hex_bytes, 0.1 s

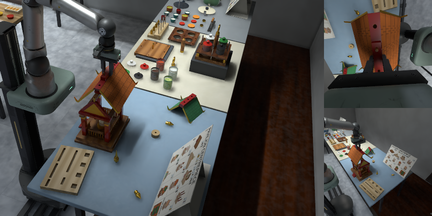R -160 919 1259, 0 100 1, -96 0 29, 24. Base. Camera 2149, 6 66 75, 100 -10 0

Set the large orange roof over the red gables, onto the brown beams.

870831870800800800E07800800800
